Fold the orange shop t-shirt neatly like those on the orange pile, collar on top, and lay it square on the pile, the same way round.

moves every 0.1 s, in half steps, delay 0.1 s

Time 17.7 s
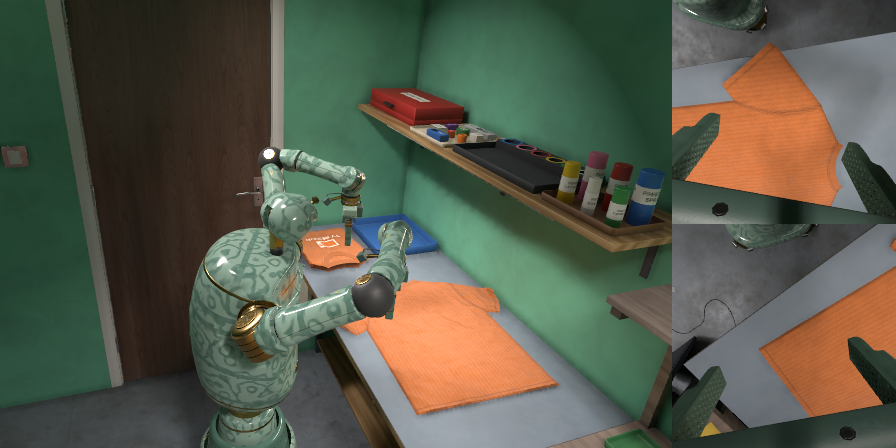C525 R548699552499600501505500600110e528647482 L522699655499600499504501600110e453635674

hold
B499499505
B496495517
B493490534
R496498498 B490486549
R496498498 L496498498 B488483560
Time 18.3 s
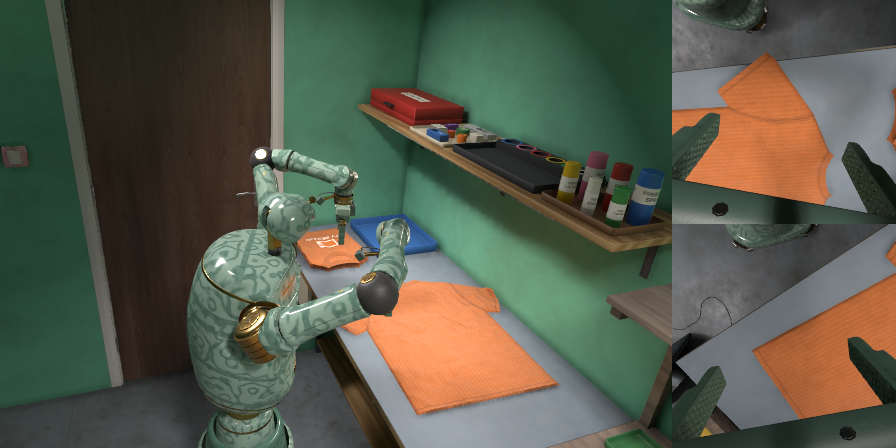C525 R545699557499600500496500600110e532647486 L510699658499600499495501600110e439635671

B487481566
B487481568
B487482564
B488484556
B491487545
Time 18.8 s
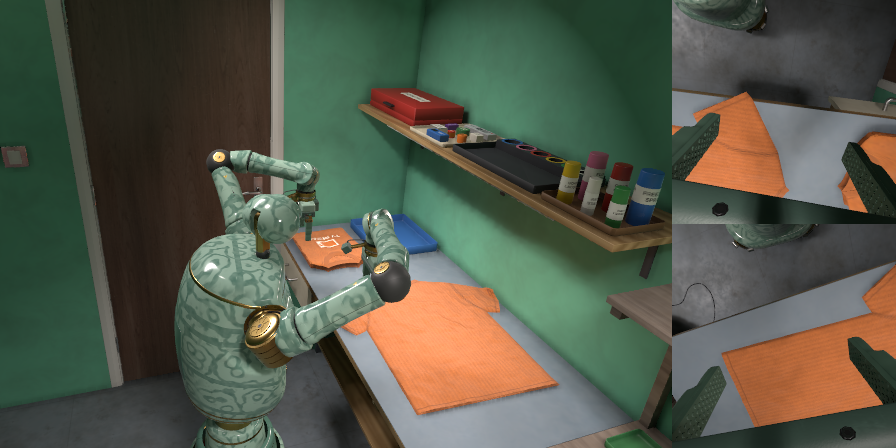C525 R536699571499600500472500596110e540647499 L478699661500600499471501596110e406635656

B494492529
B498497512
hold
hold
hold
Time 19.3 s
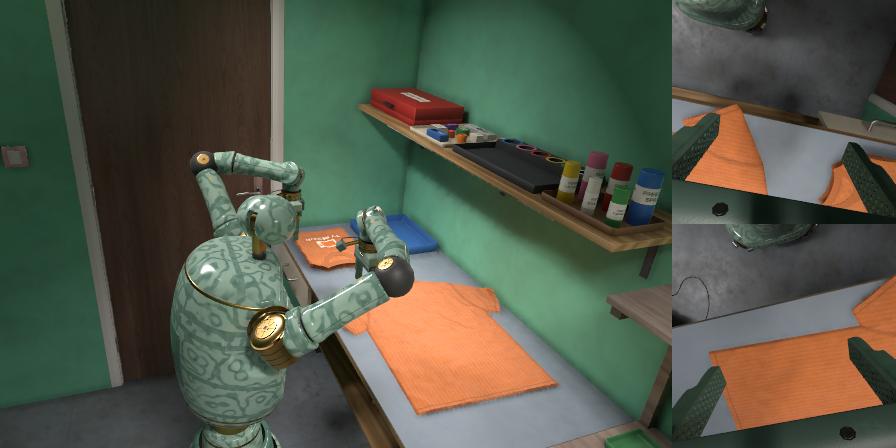C525 R534699574499600500467500594110e542647502 L472699661500600499466501594110e400635652

hold
hold
hold
hold
L499500502
L497504505497504496500
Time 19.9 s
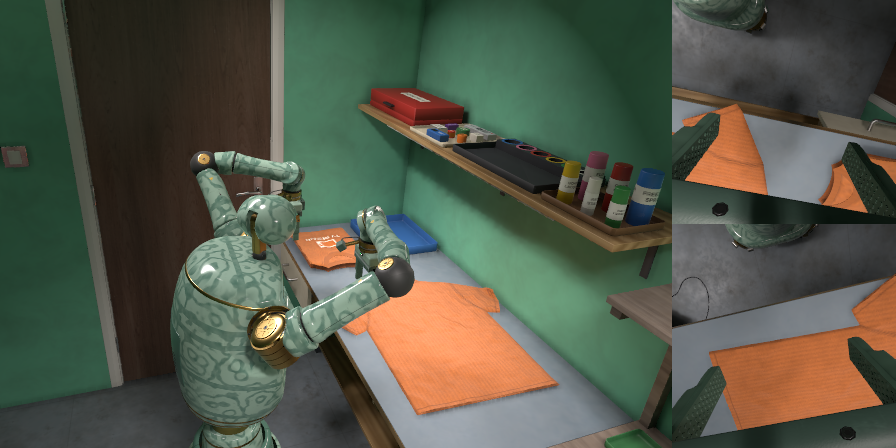C525 R534699574499600500467500594110e542647502 L471699661500600499466501594110e400635652

L497512514494508494500
L496520520492510494500e484546535
L499530524490514493500e483562545
L505540525488520489500e487576550
L511550522486526488500e493586555
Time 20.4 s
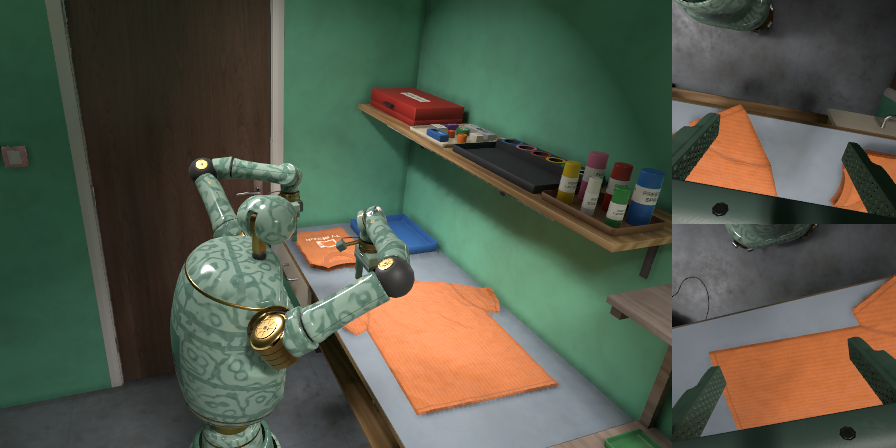C525 R534699574499600500467499594110e542647502 L471705665505600492476509597110e396649662

L520560517488532489500e507598560
L533568511488538489500e525604561
L546574499490546490500e542606558
L560574489494550490500e560602554
L571570477498556490500e580594549
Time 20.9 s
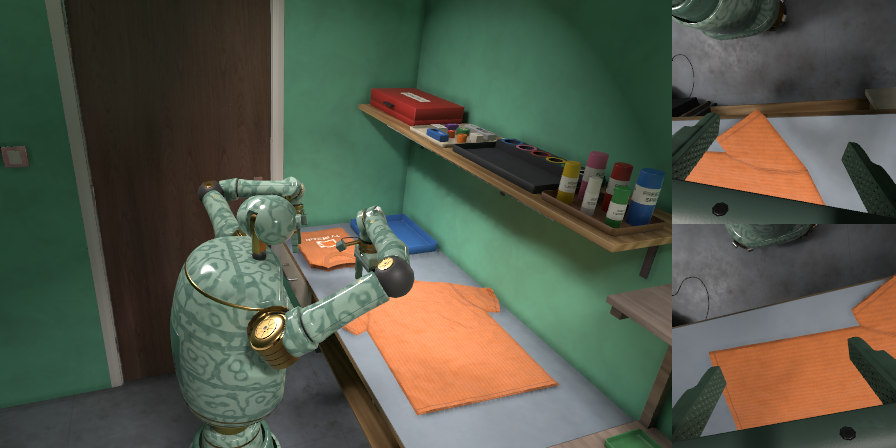C525 R534699574499600500467500594110e542647502 L480723668510597476514522597110e404677678

L579562467502560492500
L583554458508562493500e606570531
L583544454513562493500e612550519
L582532453517562493500e612530510
L576522454519558494500e608518501
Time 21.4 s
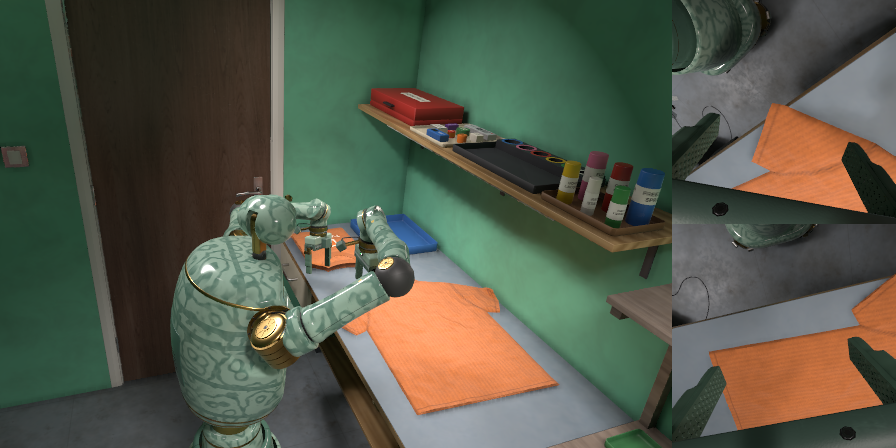C525 R534699574499600500467500594110e542647502 L502738657502598478566515574110e433694685

L567514459521552495500e598504495
L557508465521544495500e584494490
L546502472520538497500e569492489
L534498479515528497500e551490489
L524498485510518498500e537492490
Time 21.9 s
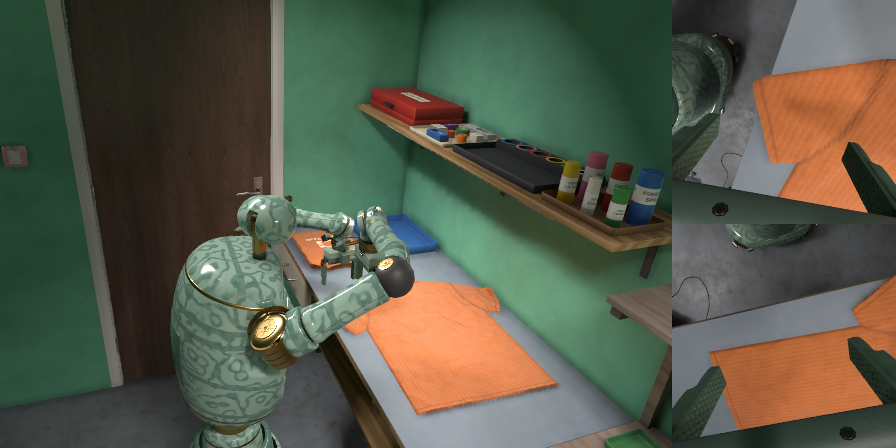C525 R534699574499600500467500594110e542647502 L518741648499600496592502540110e455693683

L511498492505510498500
L504500497503504499500
hold
hold
L498498499
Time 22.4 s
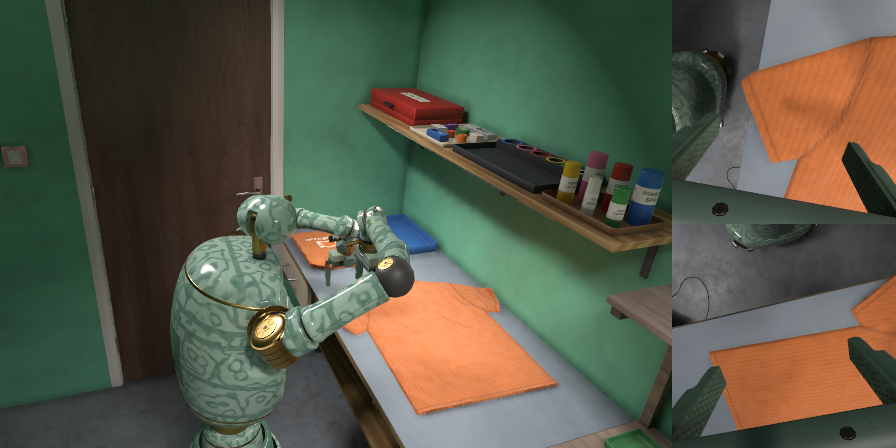C525 R534699574499600500467500594110e542647502 L521741646500600500594500534110e458692682

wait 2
L498496499
hold
L498498499
L498500499
hold
R502500496500502500500 L498500499
R515504485500510500500 L498504499
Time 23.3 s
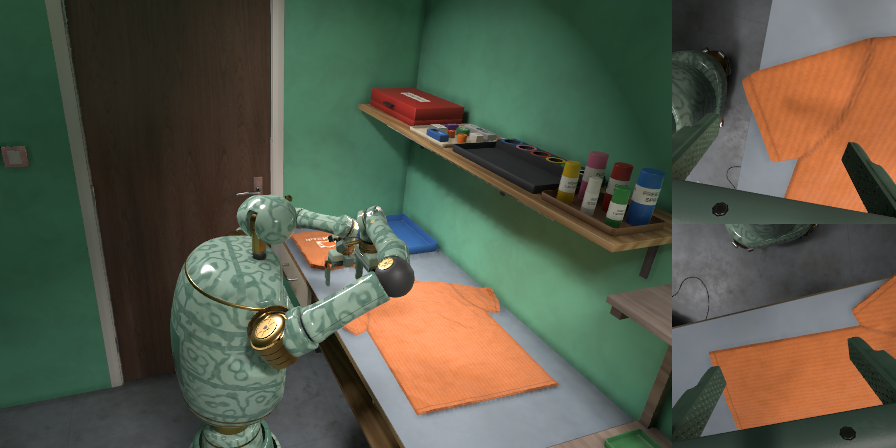C525 R534699574499600500467500594110e542647502 L520740646500600500594500534110e457692682

R529508475500516500495 L501510498500500500495
R536512471500520500500 L501514498
R537514468500522500496 L499514497500500500497
R537516468500524500500 L498514499
R540518467500524500496 L501514498500500500497
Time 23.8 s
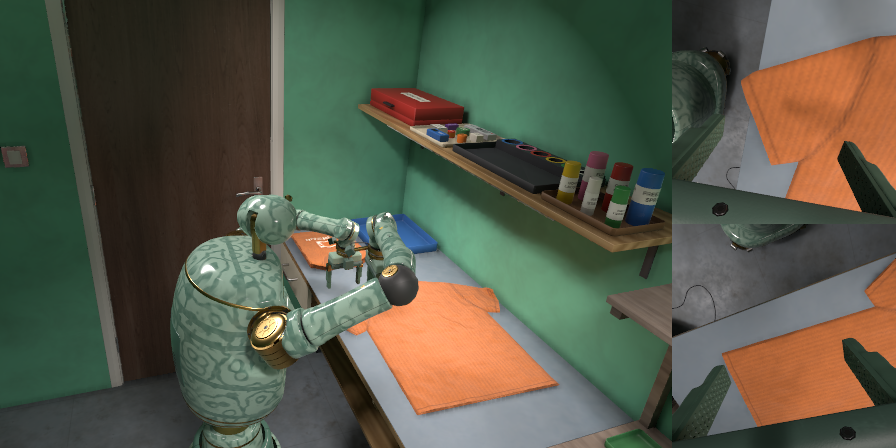C525 R543702567499600500484499599101e544650494 L520744646500600500594500534102e457694682

R541522465498526499500 L501516498
R542528463498528499496 L498518499500500500496
R542530463501528498500 L498520499
R542534463501530498496 L499520497501500498496
R541538465500532500500 L501520498
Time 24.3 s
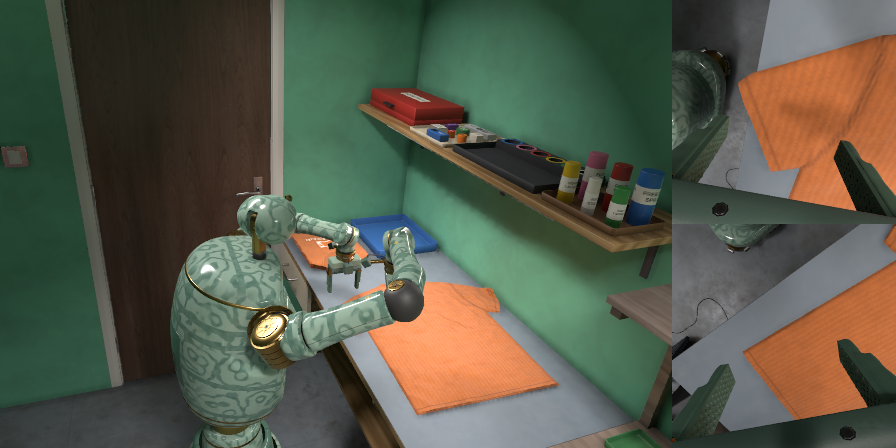C525 R554709558499600501509499600089e547655485 L521749646500600500594500534091e457697682

R541542465500532500495 L501520498500500500496
R540544467498532499500 L499520497
R537548468499532497495 L499520497500500500496
R535550469501532498500 L501522498
R532552469500534500496 L501522498500500500496
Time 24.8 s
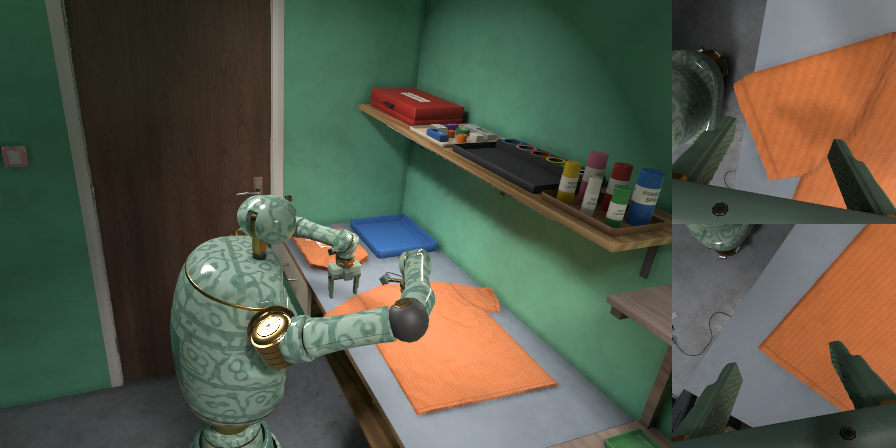C525 R565722549500600500539500592079e549663478 L521755645500600500594500534083e458700681

R531554471500534500500 L499520497
R529556475500532500495 L498522499500500500496
R526554477501532498500 L498522499
R523554478499532497496 L501520498500500500497
R520554479498530499500 L501520498
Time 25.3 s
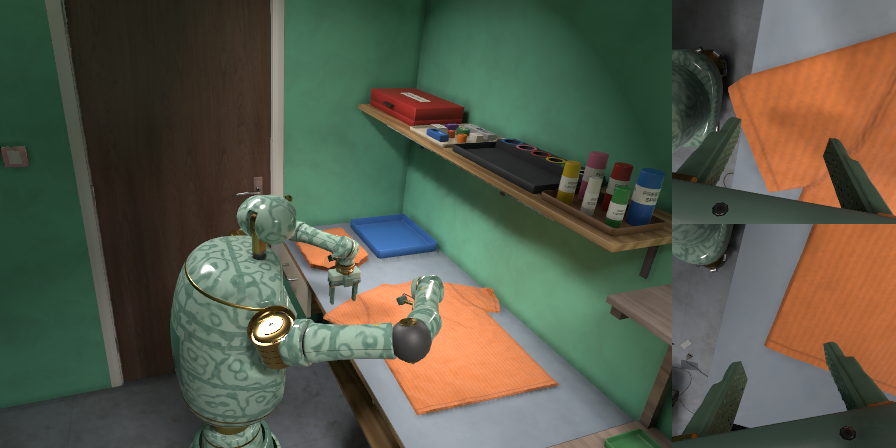C525 R573737542500600500566500575066e550672474 L521761645500600500594500534072e458703681

R517556482500530500495 L501518498501500498496
R515556485501530498500 L499518497
R512556486501528498496 L499518497500500500497
R511558488500526500500 L500516500
R510560490500524500496 L500516500
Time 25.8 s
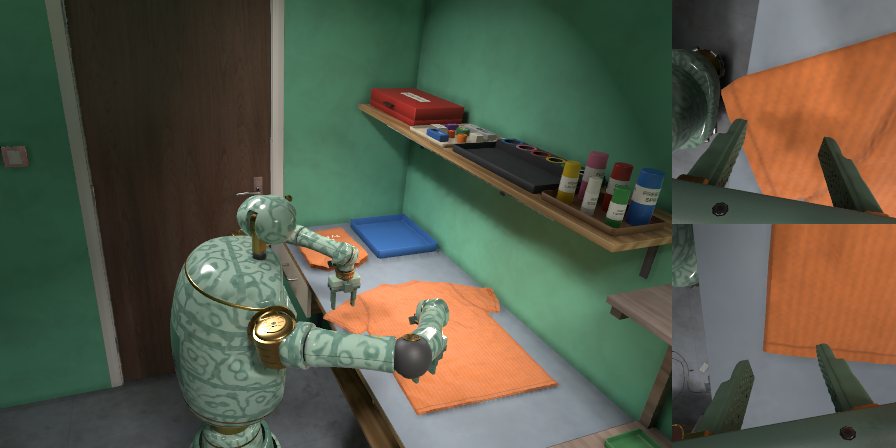C525 R578753537500600500584500554057e551682472 L521766644500600500594500534065e458705680

R506560492501522498500 L498516499
R506556492501520498497 L498514499500500500496
R504552493500520500500 L499512497
R503544495500516500500 L501510498
R501524498501508498500
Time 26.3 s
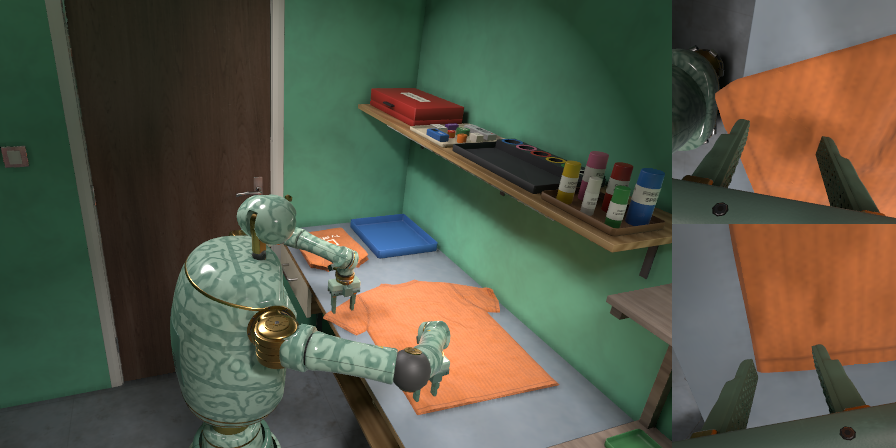C525 R580769535500600500593500536050e552691473 L521770644500600500594500534061e458707680

hold
hold
R498498499500500500500
hold
hold
R500496500
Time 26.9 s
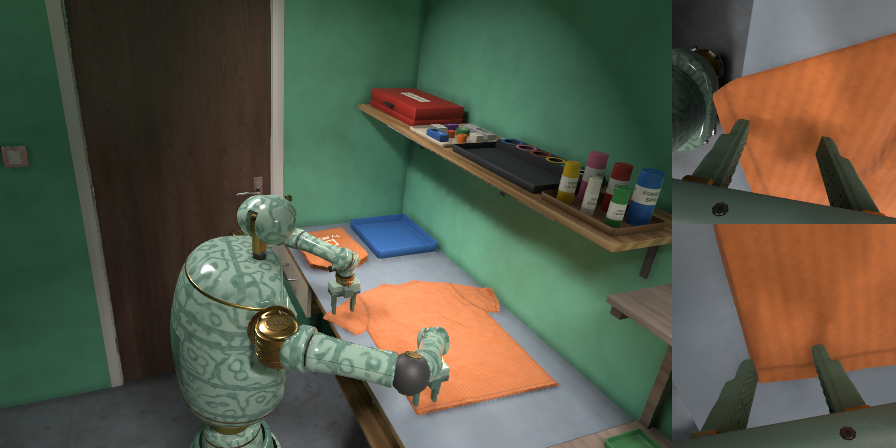C525 R580771535500600500594500534050e552691473 L521771644500600500594500534061e458707680

hold
R498498499
hold
hold
hold
R500508500 L498508499
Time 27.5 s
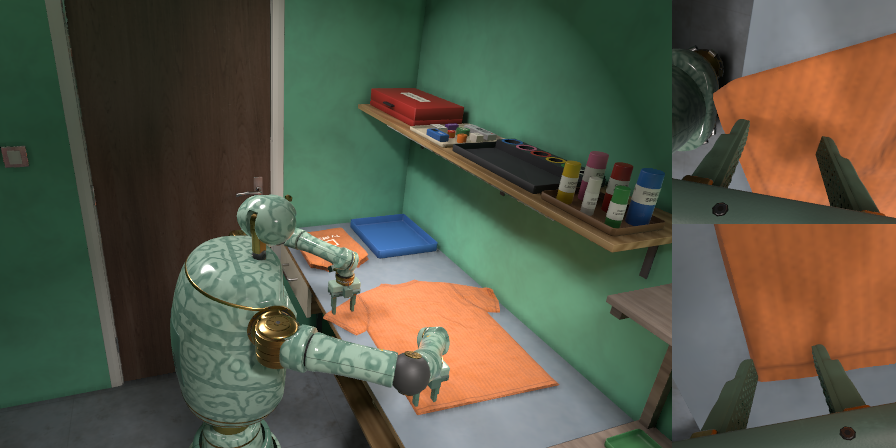C525 R580770535500600500594500534050e552691473 L521771644500600500594500534061e458707680

R500520500 L498520499
R500520500 L500520500
R498512499 L500510500
L498506499
R498502499 L497504501
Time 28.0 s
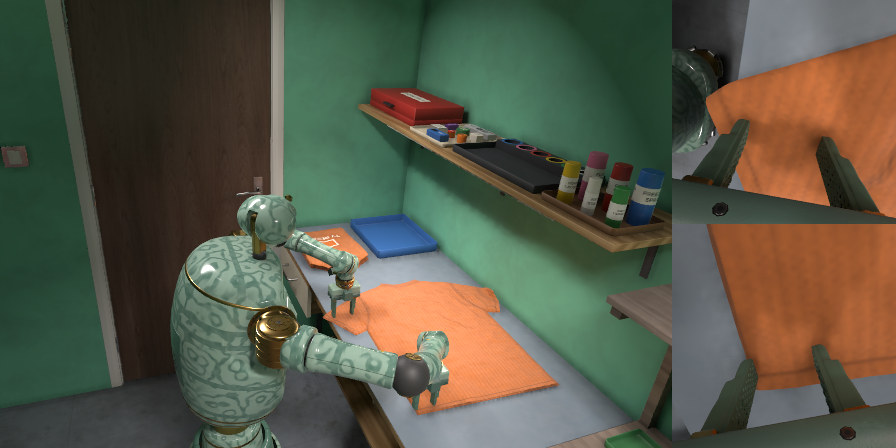C525 R580774535500600500594500534050e552693474 L521774644500600500594500534061e458709679

R500502500 L499504502
R500504500 L500504500
R500506500 L501504498
R500506500 L500504500
L500506500
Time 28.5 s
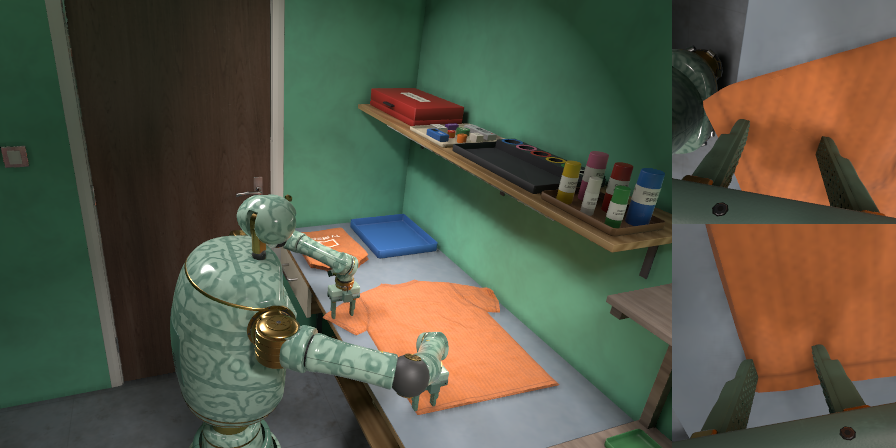C525 R580775535500600500594500534050e552694474 L521776644500600500594500534061e458710679

L500506500
L500506500500500500497
L500506500500500500496
hold
L500506500500500500503
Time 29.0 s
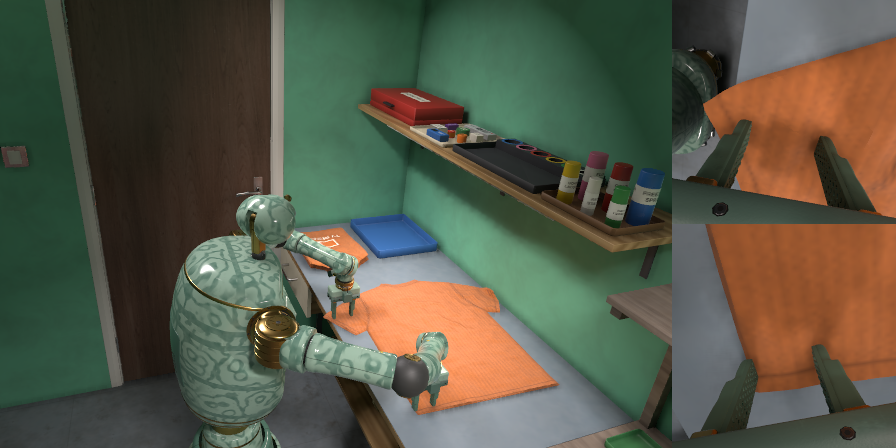C525 R580775535501600500594499534050e552694474 L521776644500600500594500534058e458710679

hold
hold
hold
hold
R500506500500500500493 L498506499500500500492
hold
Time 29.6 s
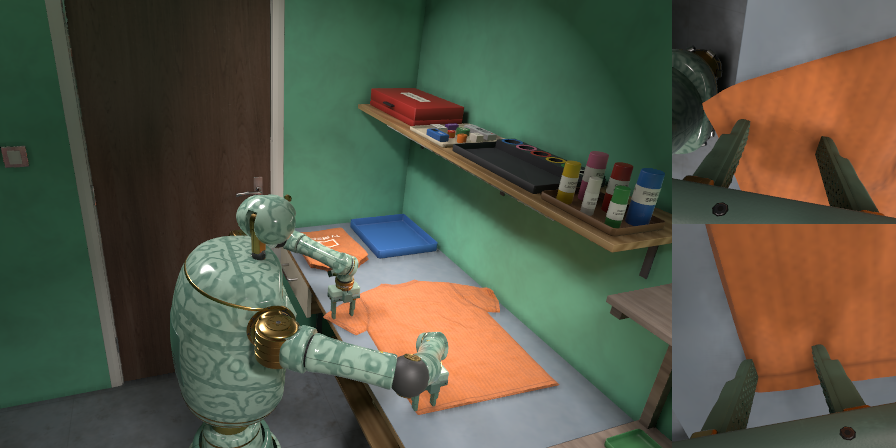C525 R580775535501600500594499534048e552694474 L521776644500600500594500534053e458710679

L500504500
hold
R498504499499500502495 L500504500500500500494
hold
R498506499499500502494 L498506499500500500494
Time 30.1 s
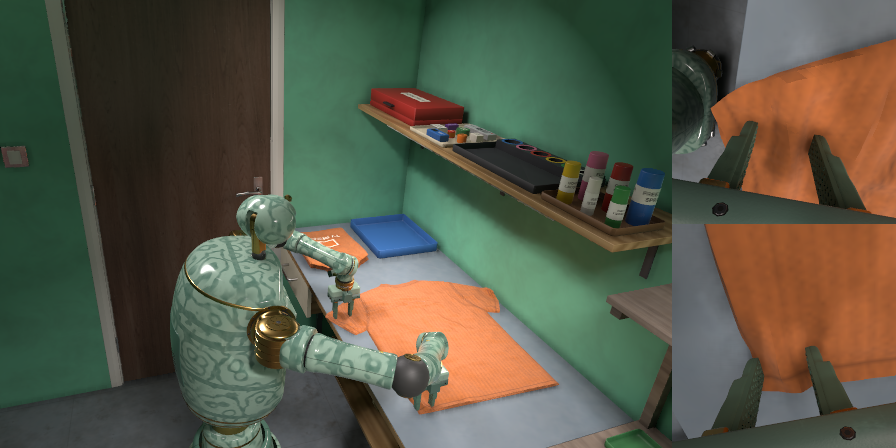C525 R580775535501600500594499534039e552693474 L521776644500600500594500534047e458710679

hold
R496506498500500500495 L498504499500500500493
hold
R496506498499500502495 L500504500500500500493
hold
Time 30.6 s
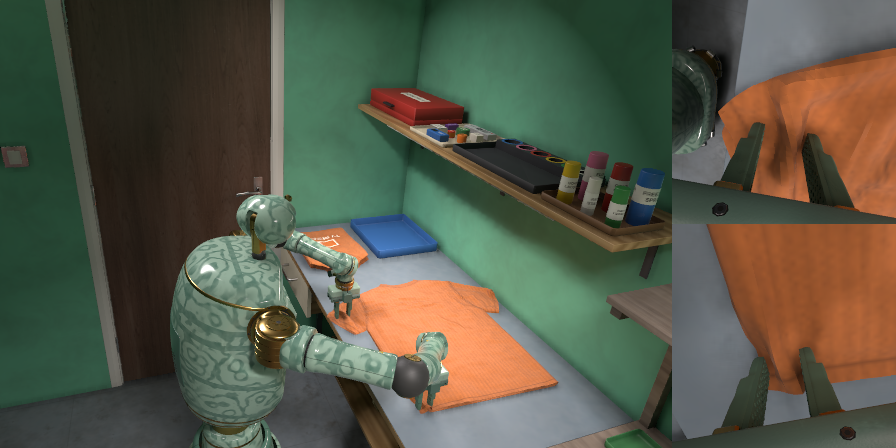C525 R580775535501600500594499534024e552694474 L521776644500600500594500533029e458710679

R498506499499500502494 L500506500500500500494
hold
R496506498499500502495 L497504501500500500493
hold
R496506498499500502495 L500506500500500500494
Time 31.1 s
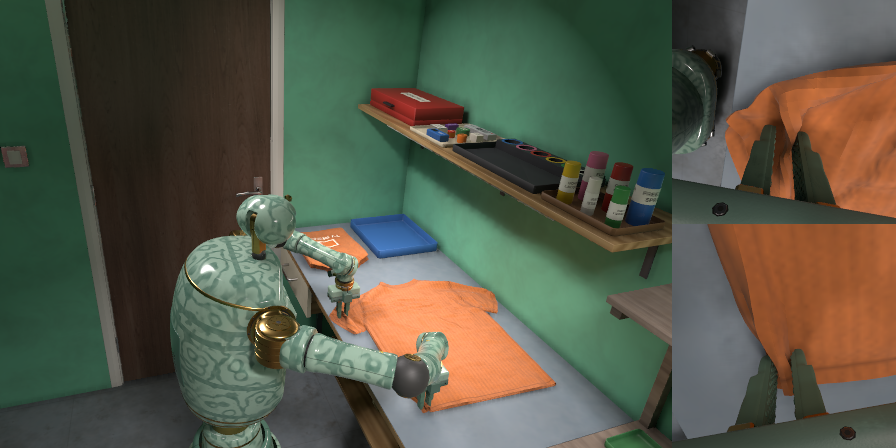C525 R580775535501600500594499534014e552694474 L521776644500600500594500533017e458710679

hold
R496506498499500502497 L497504501502500501496
hold
L498504499500500500495
L498506499
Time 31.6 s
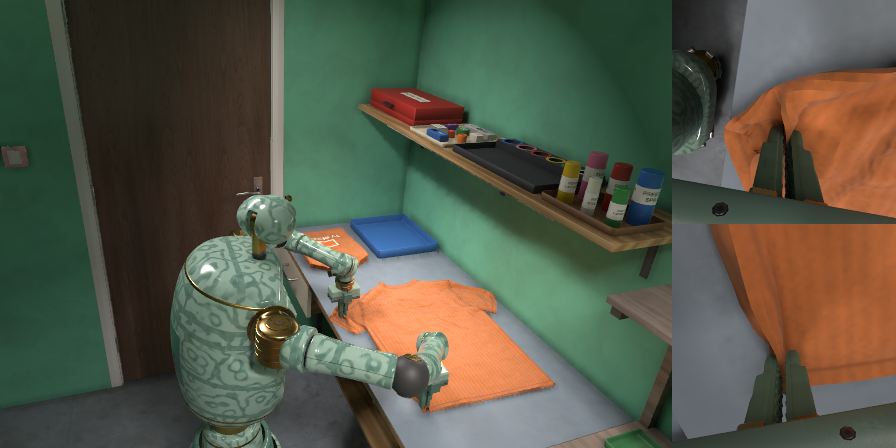C525 R580775535501600500594499534005e552694474 L521776644500600500594499534003e458710679

hold
hold
hold
L497504501
hold
hold
R496504498
L500506500
R496506498
hold
L497504501
hold
hold
hold
L498506499
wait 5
L498504499
hold
hold
hold
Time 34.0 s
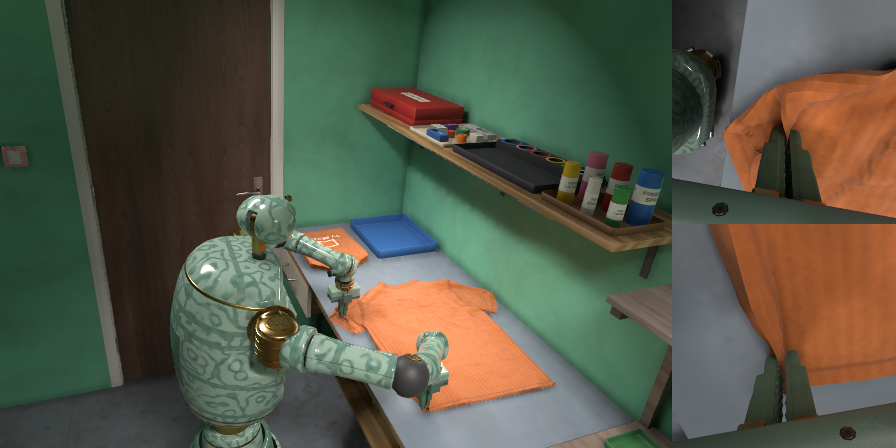C525 R580775535501600500594499534005e552694474 L521776644501600500594499534003e458710679

hold
L500506500
hold
hold
L497504501
hold
hold
hold
L498506499
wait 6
L498504499
hold
hold
hold
L500506500
hold
hold
L497504501
hold
hold
L498506499
hold
hold
hold
hold
R493498496 L496496500
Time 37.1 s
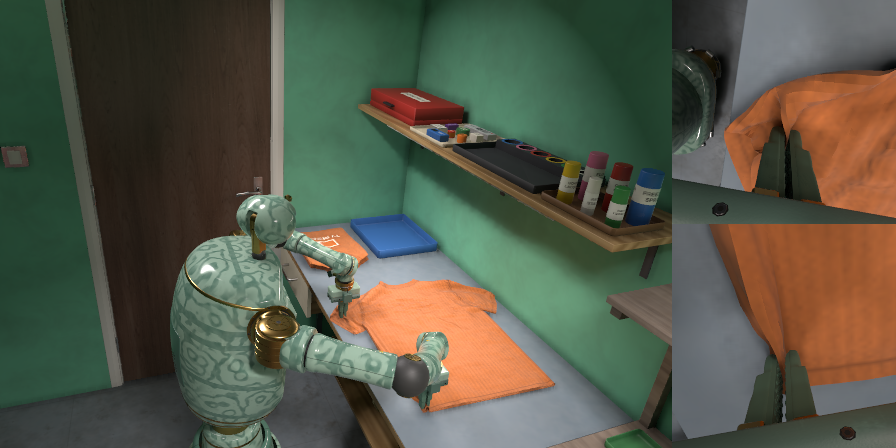C525 R580775535501600500594499534005e552694474 L521776644501600500594499534003e458710679

R491490495 L492488498
R489482494 L488480496
R487480495 L485476494499500502500
R485484494 L485480494
R483490493 L483484493
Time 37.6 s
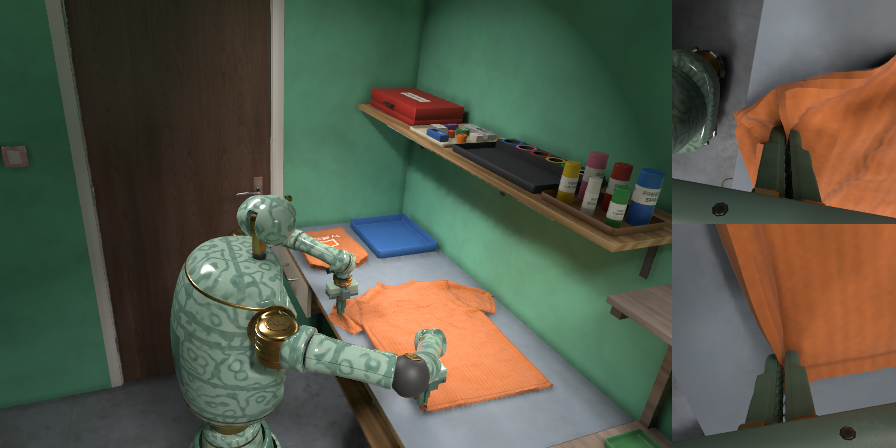C525 R577771534500600500594500534004e551691471 L519771643500600500594500534003e456707680

R481494492 L480488494
R480494491501500503500 L479490493
R480494491 L477490492
R477496492 L475490491
R473498490 L473492490
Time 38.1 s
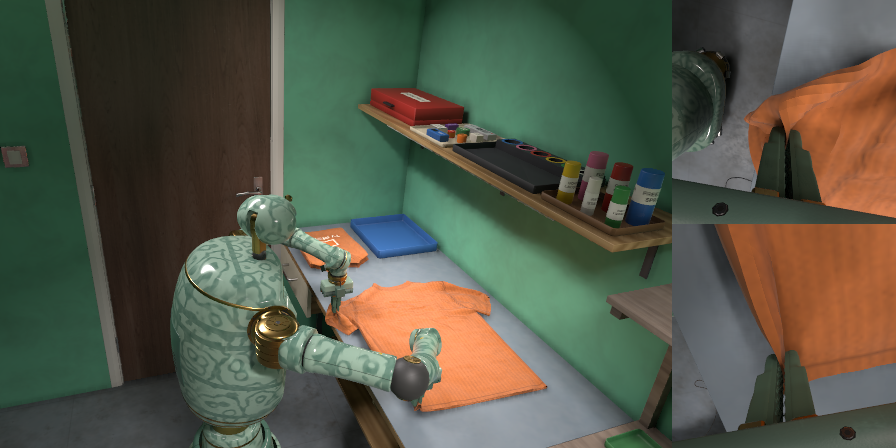C525 R572770532499600500594501534004e550690468 L513768641500600500594500534003e453706681

R473496490 L472492489
R473496490 L470494489
R472498489 L468494488
R468498488 L466494487
R468498488 L466494487
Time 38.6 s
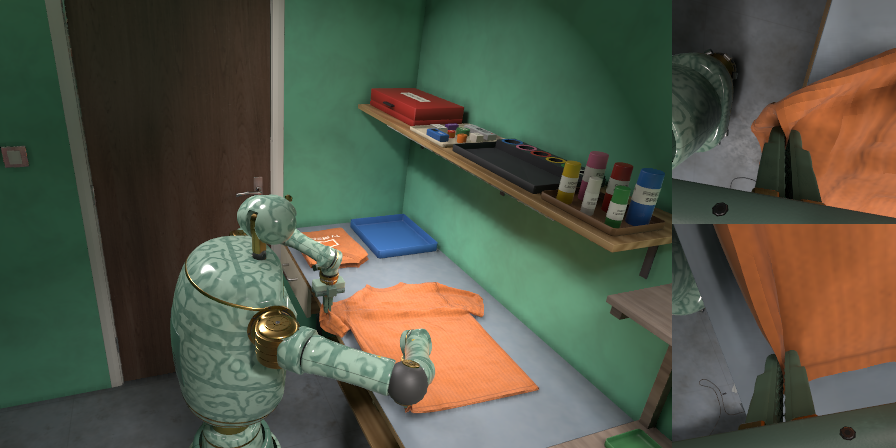C525 R565769529499600500594501534004e548690463 L505767638500600500594500534003e448704683

R468498488 L466496487
R470498489 L466496487
R469498490 L468496488
R469498490 L468498488
R472498489 L468498488502500501500
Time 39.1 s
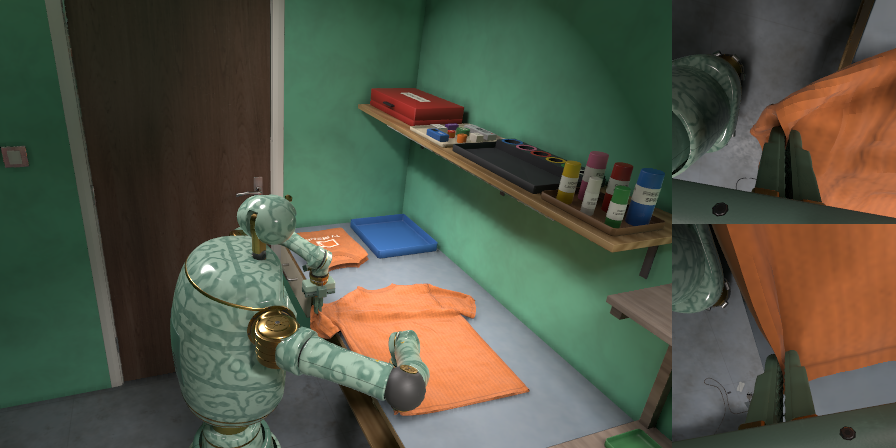C525 R557769526499600500594501534004e546690459 L496766635500600499594500534003e443703684

R473498490 L470498489
R473500490 L472500489
R477500492 L475500491
R487500495 L485498494
hold
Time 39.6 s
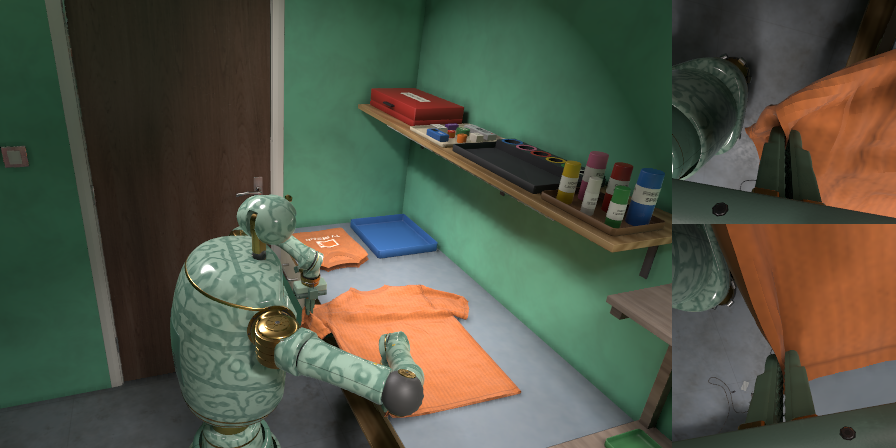C525 R551769524499600500594501534004e545690456 L490765632500600500594500534003e440702684

R498500499
hold
hold
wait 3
R500496500 L504488500
R502492501 L512476504
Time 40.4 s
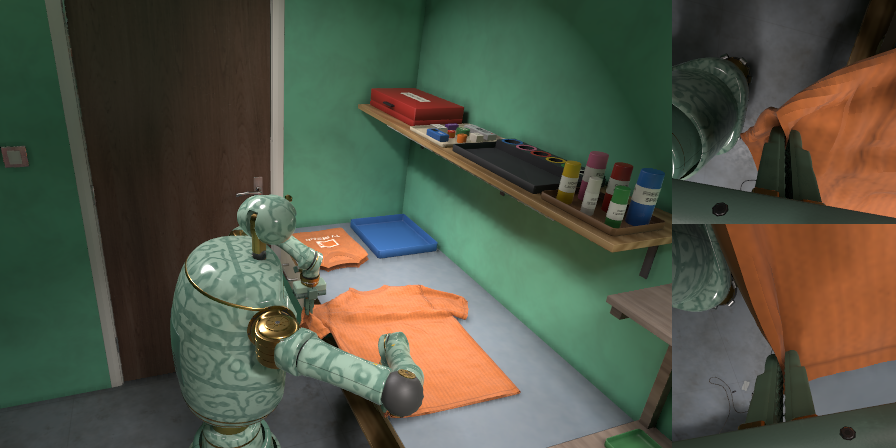C525 R551769524499600500594501534004e545690456 L490765632499600500594501534003e440702684

R503490499499500502500 L515470506
R504490500 L517470507
R505490503499500502500 L520468506
R505490503 L523466508
R506490501499500502500 L525468509498500499500
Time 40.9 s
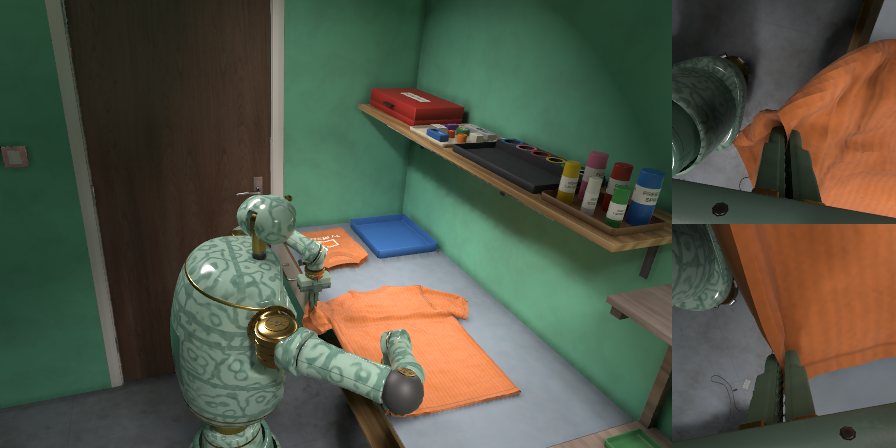C525 R552766525498600499594503534004e545689457 L495757634499600500594501534003e443699684

R508490502499500502500 L528468508
R510492503499500502500 L531470510
R510492503498500504500 L535470512
R512490504497500505500 L536472512
R512490504497500505500 L540474514
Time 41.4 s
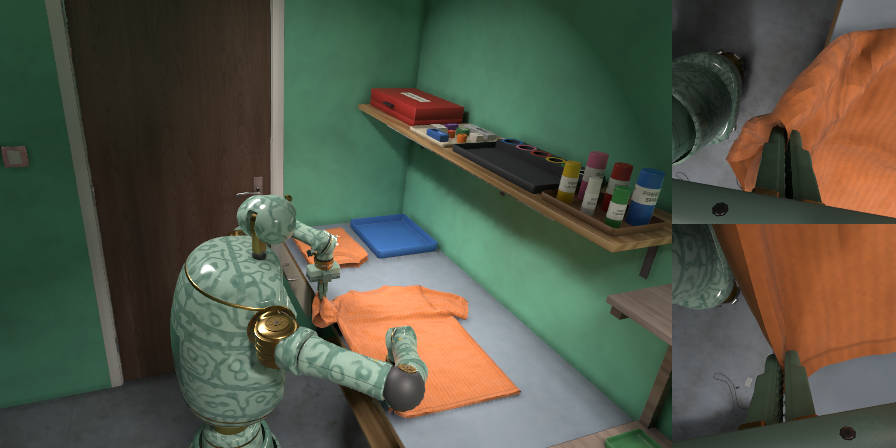C525 R554764525495600498594505534004e546687459 L504749637500600499594501534003e449696684

R516490504497500505500 L546476515
R518490505496500507500 L551476516
R520490506498500508500 L554476517
R521492507498500508500 L556480518
R521494507496500507500 L558484519
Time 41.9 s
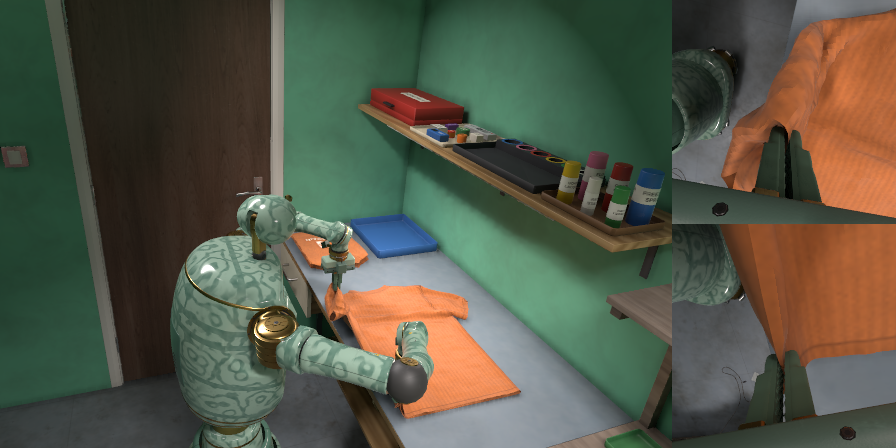C525 R559761527488599496593512534004e548686463 L517743641499600500594501534003e459694682

R521496507496500507500 L558490519
R522498505495500509500 L559498522
R520502504497500510500 L557506521
R520504506498500508500 L558514519
R520506506498500508500 L558518519
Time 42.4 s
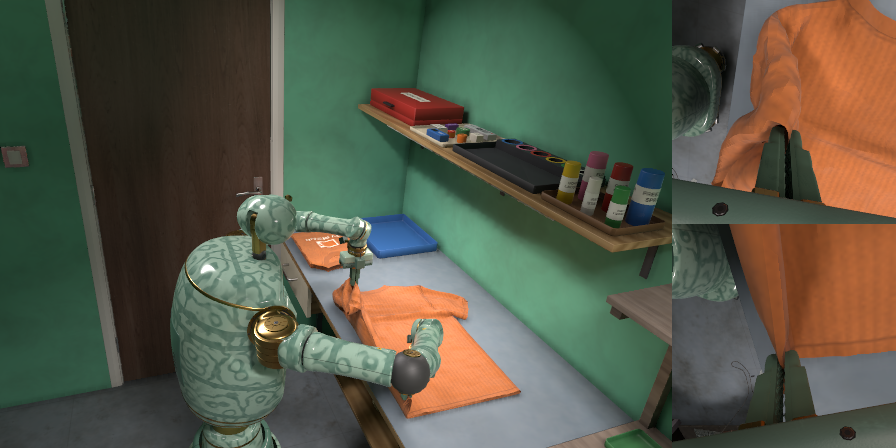C525 R565761529480598493592521533004e551686469 L533742647499600500594501534003e469696677

R520508506495500509500 L556524518
R518510505495500509500 L551528518
R516508504498500508500 L548528516
R514508503499500506500 L542528515
R512510504497500505500 L536530512
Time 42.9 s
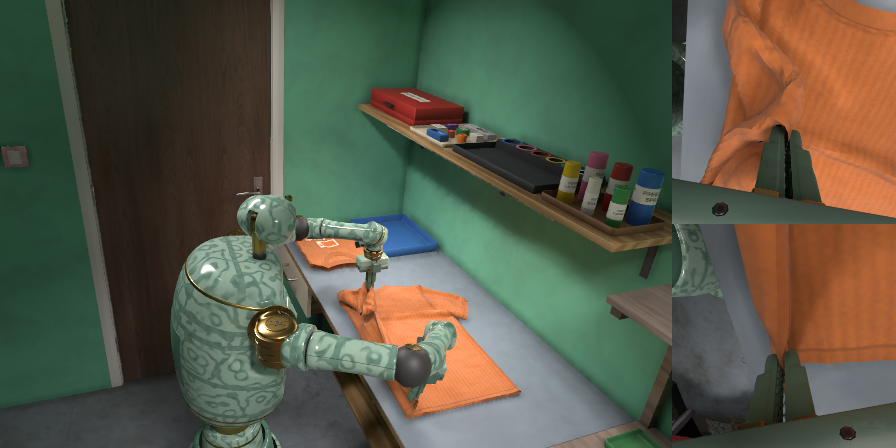C525 R570764530472595490590530532004e553688477 L548749652499600500594501534003e479700671

R510510503 L533532511
R510510503498500504500 L528532511
R509510500498500504500 L525532509
R506508501498500504500 L523534508
R505508503 L521534507
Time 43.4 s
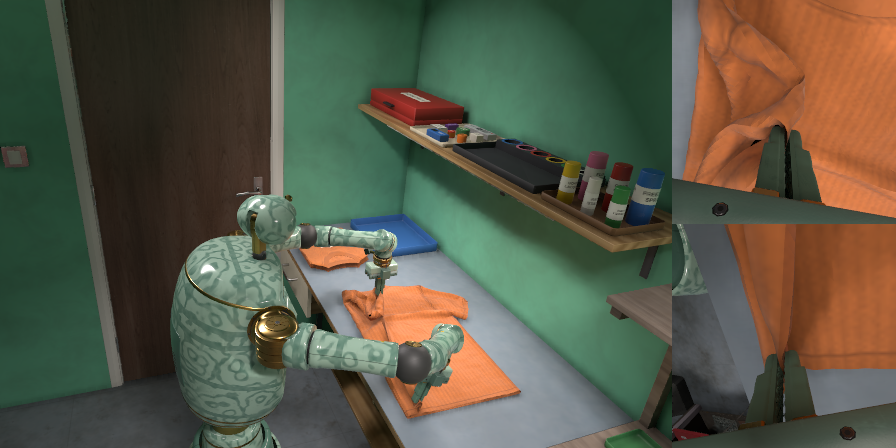C525 R573767531468594488588534532004e554690481 L556758655499600500594500534003e485705665

R506510501499500502500 L517532507
R504510500498500504500 L515532506
R502508501 L512532504
R502508501499500502500 L510528503
L506516501
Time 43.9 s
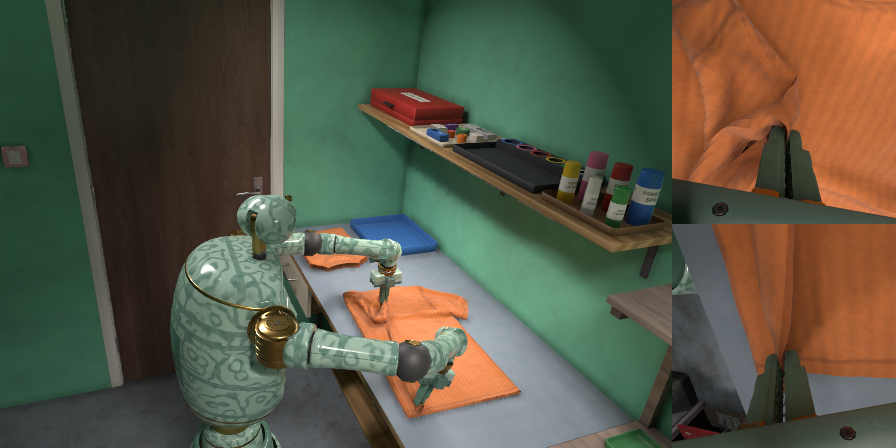C525 R575769532466593487588537531004e554692485 L561767656500600500594500534003e489709661

hold
hold
hold
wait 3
R504500502502500496505 L504498502498500499510
R508500502504500493512 L507498504498500499516
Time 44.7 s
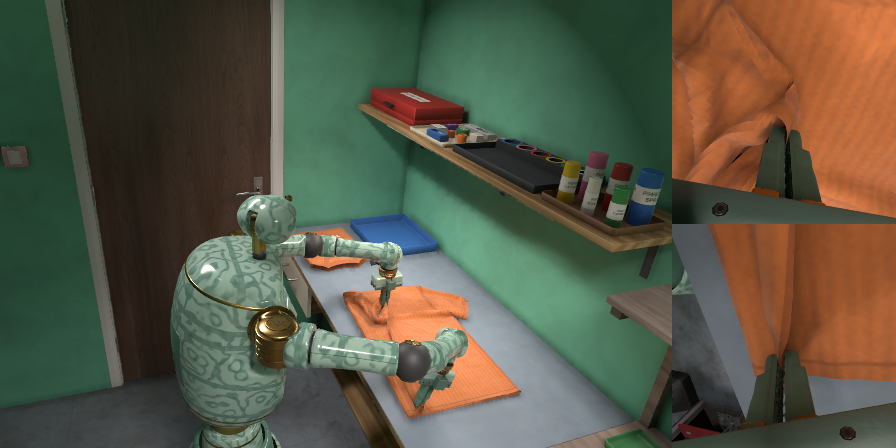C525 R575770532466593487588537531004e554692485 L562769656500600500594500534003e489709660

R510500503505500491500 L510500503
R510498503506500489508 L508500502500500500509
R510500503504500488500 L508498502
R509500505503500490509 L510498503500500500509
R509500505503500490500 L510500503
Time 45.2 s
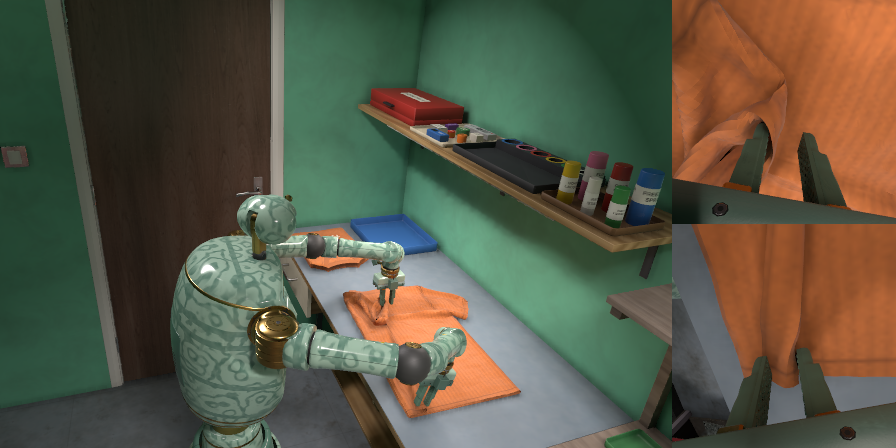C525 R578770533474596491591527533033e554692482 L564769657500600499594500534036e492709657

R510500503505500491508 L509500505500500500510
R510498503506500489500 L509498505
R507498504504500488508 L508498502501500498509
R509500505503500490500 L508498502
R510500503505500491500 L507500504500500500500
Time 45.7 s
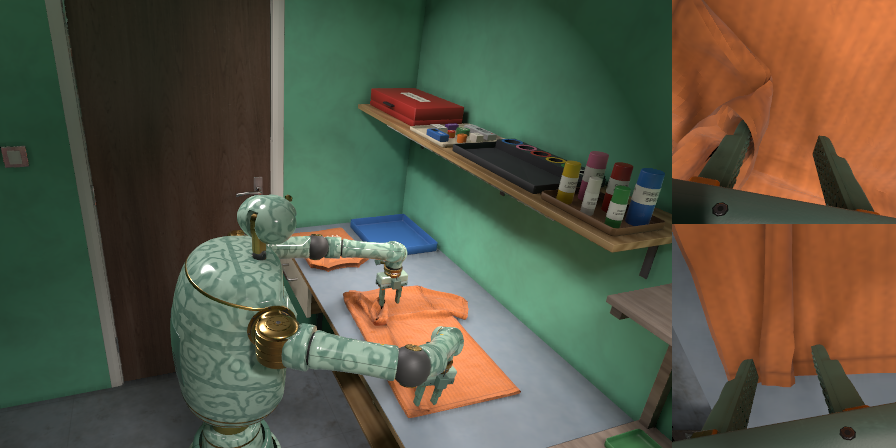C525 R580770534483598494593518533049e553692479 L567769658500600500594500534056e495708655

hold
L503498499
L500498500
hold
hold
